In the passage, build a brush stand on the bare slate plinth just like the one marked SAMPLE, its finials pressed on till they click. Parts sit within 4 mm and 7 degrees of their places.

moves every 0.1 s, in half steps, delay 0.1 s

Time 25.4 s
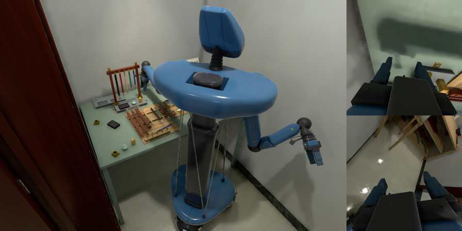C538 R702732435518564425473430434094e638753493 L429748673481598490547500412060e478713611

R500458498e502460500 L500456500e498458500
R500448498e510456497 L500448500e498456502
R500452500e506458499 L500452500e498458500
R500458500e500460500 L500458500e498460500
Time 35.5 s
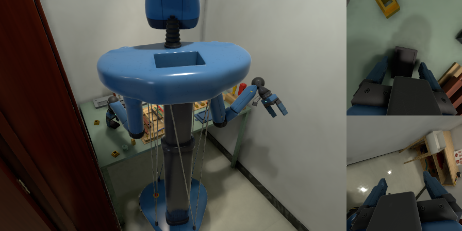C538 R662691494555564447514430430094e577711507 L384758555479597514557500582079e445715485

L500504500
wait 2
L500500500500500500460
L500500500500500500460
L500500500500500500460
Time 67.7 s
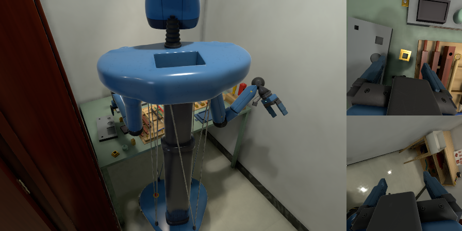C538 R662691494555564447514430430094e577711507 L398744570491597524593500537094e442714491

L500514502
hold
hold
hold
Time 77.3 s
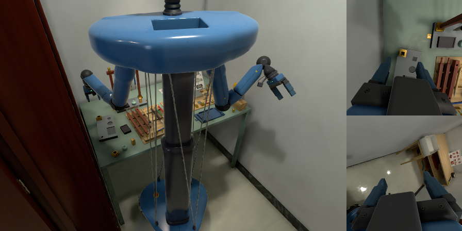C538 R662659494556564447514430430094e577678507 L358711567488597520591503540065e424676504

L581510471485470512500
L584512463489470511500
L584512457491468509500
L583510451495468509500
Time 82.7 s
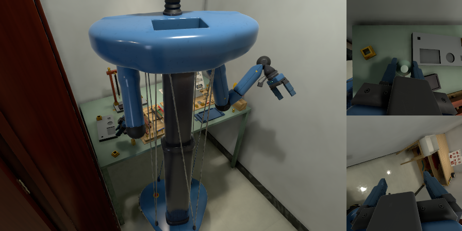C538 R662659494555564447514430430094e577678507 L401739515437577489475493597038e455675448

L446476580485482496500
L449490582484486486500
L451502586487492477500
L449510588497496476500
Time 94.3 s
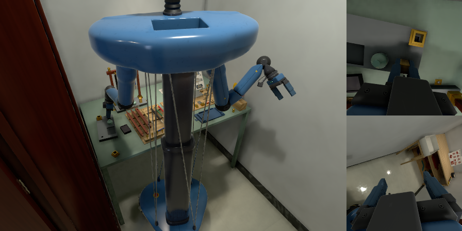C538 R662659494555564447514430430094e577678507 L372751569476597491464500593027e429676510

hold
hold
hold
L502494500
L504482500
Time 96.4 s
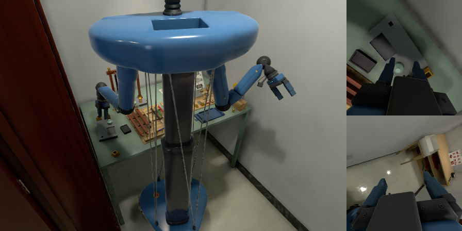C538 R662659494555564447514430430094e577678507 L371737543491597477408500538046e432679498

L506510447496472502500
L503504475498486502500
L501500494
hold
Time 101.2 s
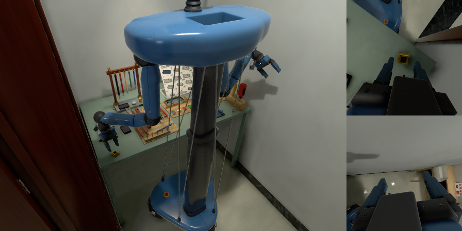C538 R669659564571564470538430439094e584678547 L405747480520597485440500420052e472682478

L502538498
L504540498
L504534498
L504526498
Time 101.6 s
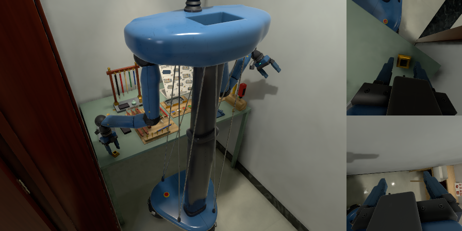C538 R669659564571564470538430439094e584678547 L405755479521597485440500420052e471682478

L502514498
hold
hold
L500500500500500500460
L500500500500500500460
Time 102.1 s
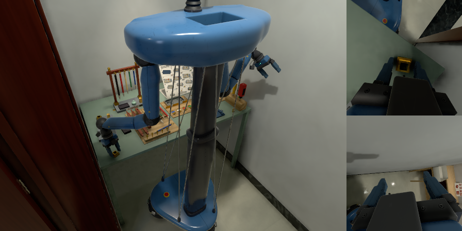C538 R669659564571564470538430439094e584678547 L406758479521597485440500420052e471682478

L498500500500500500460
hold
L500498500
L502498500500500500460
L500500500500500500472
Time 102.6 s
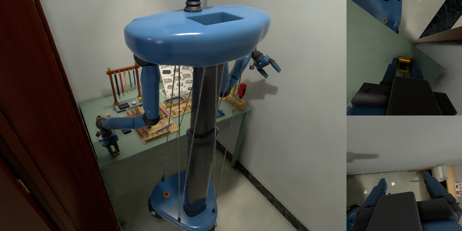C538 R669659564571564470538430439094e584678547 L406758479521597485440500420028e471682478

L500500500
L500498500
L500492500
L500482500
L500468500
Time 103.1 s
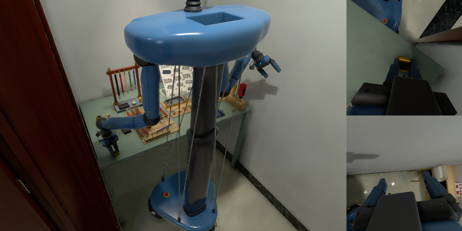C538 R669659564571564470538430439094e584678547 L406757479520597485440500420028e471682478

L496452502500502500500
L484436522504512502500
L468428542506524501500
L450438560504530504500
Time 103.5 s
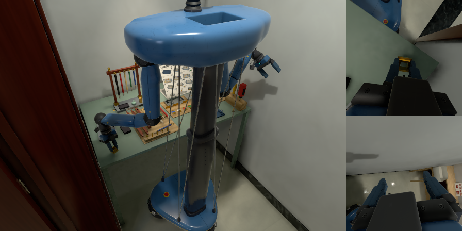C538 R669659564571564470538430439094e584678547 L403745482518597485435501424028e470682478

L437456571503532506500
L432472578498530504500
L432482578496530502500
L434496578494530501500
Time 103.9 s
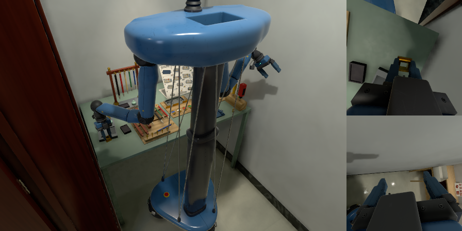C538 R669659564571564470538430439094e584678547 L390736498512598482419499441028e456680484

L436510575494532497500
L441532567497530494500
L451550552500524496500
L473552527502514498500
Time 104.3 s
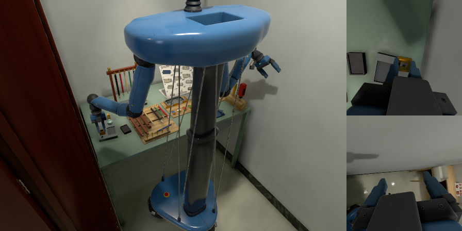C538 R669659564571564470538430439094e584678547 L376741514510596475408500461028e440675494

L491540509502504500500
L500522498
hold
hold
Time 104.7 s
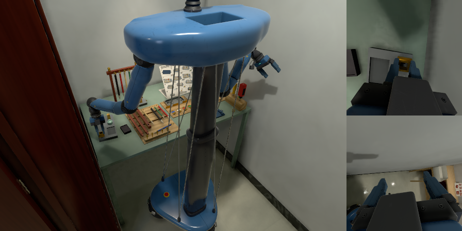C538 R668658564571564470538430439094e584678547 L374749516510596475406500465028e438674495

L502498500
hold
L500508500
L500514500
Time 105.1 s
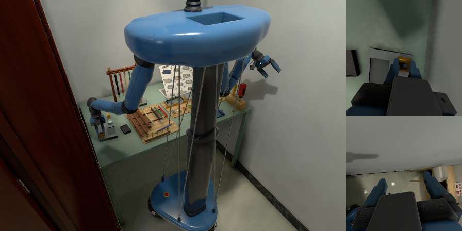C538 R669659564571564470538430439094e584678547 L374749516509596475406500465028e438674495

L502514500
L500510500500498502500
hold
hold
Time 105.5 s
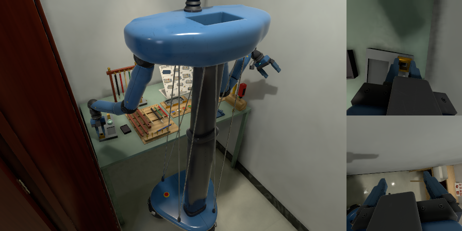C538 R669659564571564470538430439094e584678547 L374752516509597475407500464028e437674495

hold
L500502500500500500540
hold
hold
L500500500
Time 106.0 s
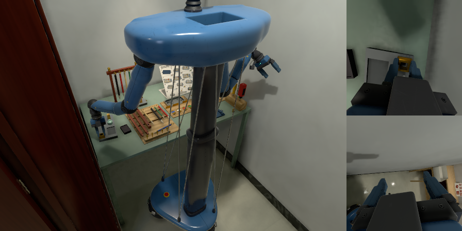C538 R669659564571564470538430439094e584678547 L374752516509597476407500464045e437674495

hold
hold
L500498500
L500488500
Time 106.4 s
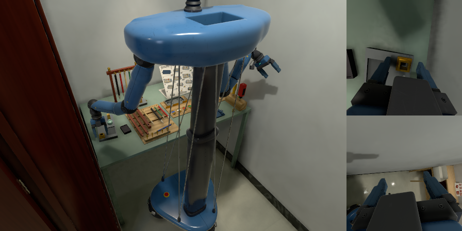C538 R669659564571564470538430439094e584678547 L374752516509597476407500464068e437674495

L500474502
L498462504
L501452508502500500500
L518444520508492501500
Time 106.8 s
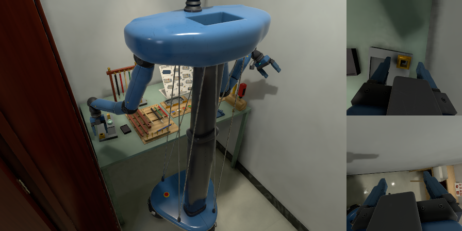C538 R669659564571564470538430439094e584678547 L374745517509597476407499464068e439674495

L540440534517482504500
L561452540523484510500
L575470542526490513500
L583488543528492515500
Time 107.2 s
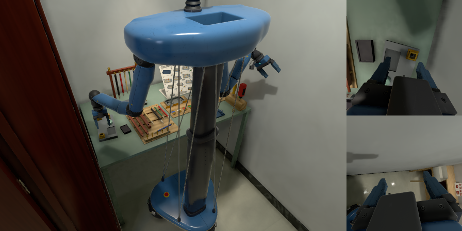C538 R668659564571564470538430439094e584678547 L384734524505599490411500455068e453679489

L585502545528494515500
L585516545528494515500
L579530546526494513500
L567548543523488512500
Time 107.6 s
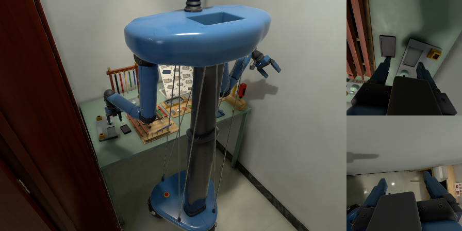C538 R669659564571564470538430439094e584678547 L402736534493599510413499451068e471682478

L552560539521486510500
L529550523513490507500
L507532509
L498516502
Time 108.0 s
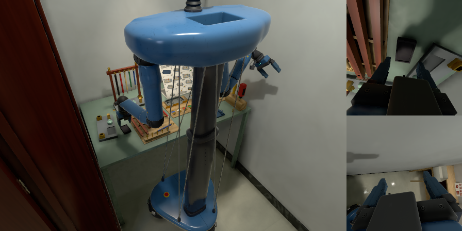C538 R669659564571564470538430439094e584678547 L411745540486597520417499444068e477681473

L500506500
hold
hold
L500500500502500500512
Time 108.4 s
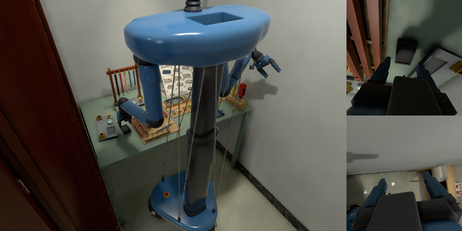C538 R668659564571564470538430439094e584678547 L411748540485597521417500444068e477681473

L498504500
L498506500
L498506502
L498510502500502500500
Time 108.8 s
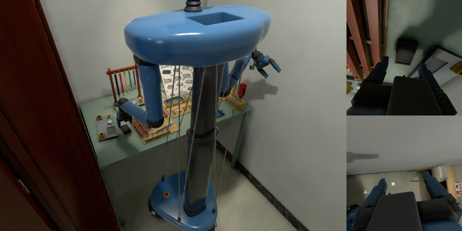C538 R669659564571564470538430439094e584678547 L411748541485597522417500444080e477681473

L500514502
L498520502
L498528502
L498530502
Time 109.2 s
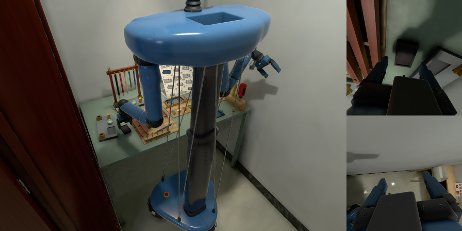C538 R669659564571564470538430439094e584678547 L411752541486597522417500445080e475682474

L498530504
L496524504
L498516502
L500508500
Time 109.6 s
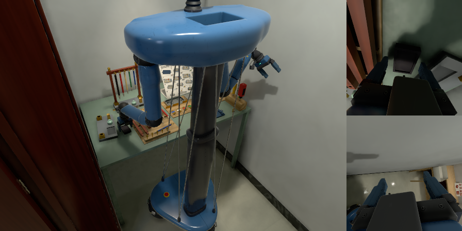C538 R669659564571564470538430439094e584678547 L410758542486597522417500445080e474682475

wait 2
L500500500500500500460
L500500500500500500460
L500500500500500500460
hold
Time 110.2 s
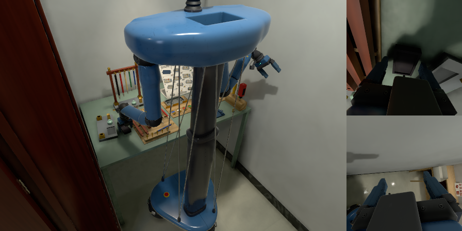C538 R669659564571564470538430439094e584678547 L410759542486597522417500445080e474682475

L500500500500500500460
L500500500500500500460
L500500500500500500490
L500500500500500500490
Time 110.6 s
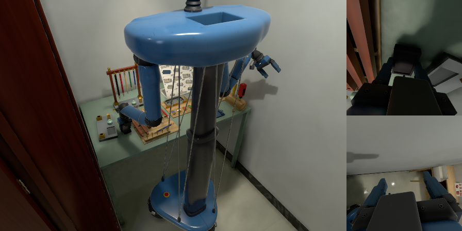C538 R669659564571564470538430439094e584678547 L410759542486597522417500445055e474682475

L500500500500500500490
hold
L500498500
L500492500
L500482500
L500466498
L498452496
L486440485494508501500
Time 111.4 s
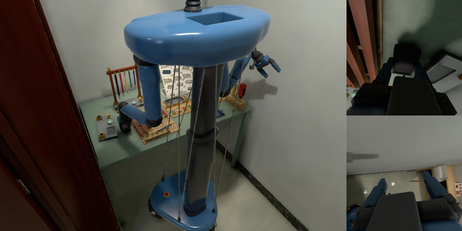C538 R669659564571564470538430439094e584678547 L410754542486597522417500445055e475682474

L471438475490518501500
L453442475490522499500
L439454478494522497500
L428472484501518494500
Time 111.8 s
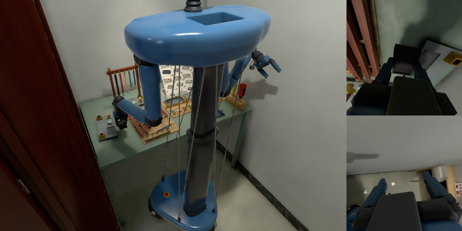C538 R669659564571564470538430439094e584678547 L403741537488598518410497456055e471682478

L424494488505512493500
L435524493508506499500
L451548495509504507500
L475550497
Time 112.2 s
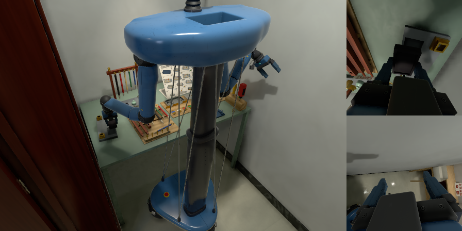C538 R668658564571564470538430439094e584678547 L387744535493597523407502464055e462681483

L494540497
L500520500
hold
hold
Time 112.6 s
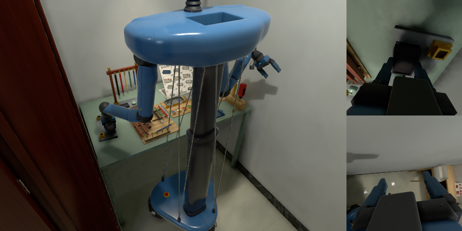C538 R669659564571564470538430439094e584678547 L385751535491597524407500464055e461681484

L502500500
hold
L500506500
L500512500
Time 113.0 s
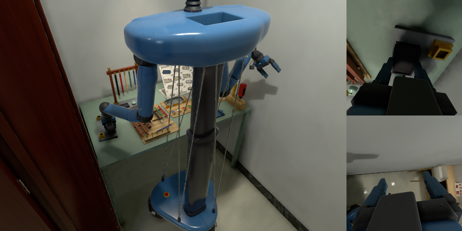C538 R669659564571564470538430439094e584678547 L386752535491597524407500464055e461681484

L500512500
L500510500
L500508500
L500506500
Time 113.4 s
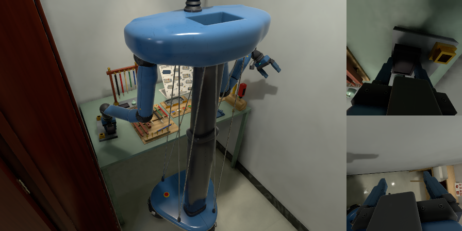C538 R669659564571564470538430439094e584678547 L385754535491597524407500464055e460681484

L502504498
L502502498
hold
hold
L500502500500500500510
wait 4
